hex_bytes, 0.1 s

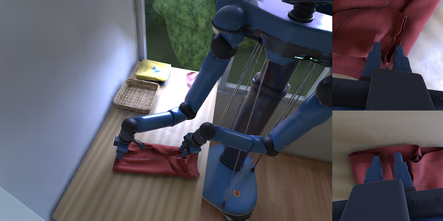R -205 1002 579, -30 95 -8, 8 11 99, 24. L 111 982 585, -41 91 6, -21 -16 96, 24. Base. Camera 1036, 2 75 66, 100 -3 0

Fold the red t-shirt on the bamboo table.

8117F37AA800800800BA880F8027AC800800800BCD800800800
